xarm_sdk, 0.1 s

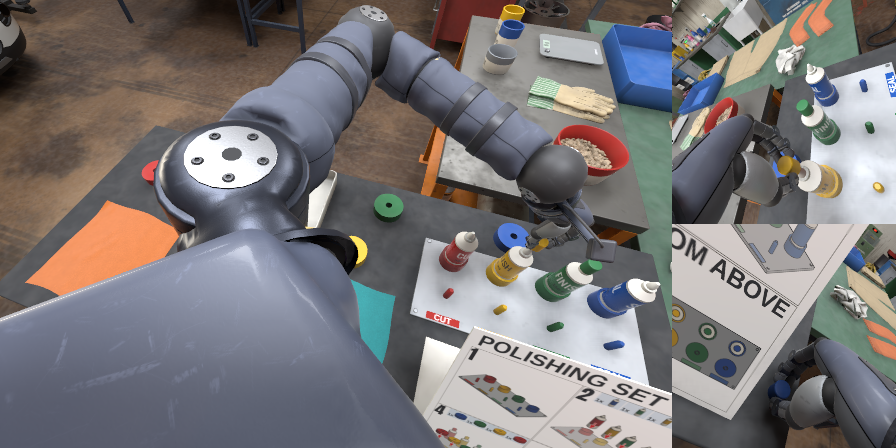R 529 -329 870, -7 8 -99, 71 70 0, 17, tips 15 31 124, 24 62 125, 6 63 125, -10 43 56, -22 42 51. L 529 138 1022, 0 1 -100, -98 21 0, 16, tips 15 -31 124, 24 -63 125, 6 -63 124, -10 -43 56, -22 -41 51. Base. Head 65 58. Camera 79 62 1498, 22 48 -85, 91 -42 0
right.set_servo_cartesian([529.2, -329.4, 870.1, 179.7, -6.2, 134.6])
right.set_gripper_position(149)
right.move_thumb(15.2, 30.8, 124.3)
right.move_index(23.5, 62.4, 125.0)
right.move_middle(6.4, 62.8, 124.6)
right.move_ring(-10.2, 42.6, 56.2)
right.move_little(-21.8, 41.6, 51.3)
left.set_servo_cartesian([529.2, 138.4, 1021.7, -179.8, 0.3, -102.2])
left.set_gripper_position(146)
left.move_thumb(15.5, -31.4, 123.8)
left.move_index(23.9, -63.1, 124.8)
left.move_middle(6.1, -62.6, 124.3)
left.move_ring(-10.3, -43.0, 56.2)
left.move_little(-22.0, -41.5, 51.3)
base.move(0.0, 0.0, 0.0)
head.move(65.1, 58.1)

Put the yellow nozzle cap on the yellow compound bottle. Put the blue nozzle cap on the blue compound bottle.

right.set_servo_cartesian([529.1, -329.2, 870.0, 179.7, -6.2, 134.6])
right.set_gripper_position(18)
right.move_thumb(15.9, 38.5, 122.3)
right.move_index(23.3, 58.8, 123.9)
right.move_middle(6.2, 59.0, 123.3)
right.move_ring(-10.6, 42.1, 56.6)
right.move_little(-21.3, 41.3, 51.8)
left.set_servo_cartesian([528.4, 139.9, 1018.6, -179.9, 0.3, -102.2])
left.set_gripper_position(16)
left.move_thumb(16.9, -39.6, 121.6)
left.move_index(23.0, -57.5, 123.1)
left.move_middle(6.0, -60.0, 123.3)
left.move_ring(-10.6, -42.6, 55.7)
left.move_little(-21.4, -41.7, 52.1)
